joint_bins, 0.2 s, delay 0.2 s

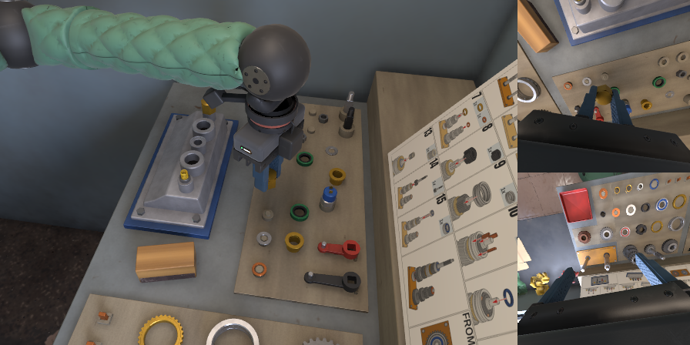R joints 109 42 -88 118 -71 96 -104, 633 -105 400, 0 0 -100, 0 100 0, 110. L joints 37 64 -31 105 71 -103 -4, 710 523 115, 1 0 -100, 53 85 0, 25. Torso joints 667. Base. Camera 710 112 601, -2 65 -76, 100 6 2

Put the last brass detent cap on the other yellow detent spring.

128 128 128 128 128 128 128 255 120 134 133 136 130 130 159 0 128 128 128 128
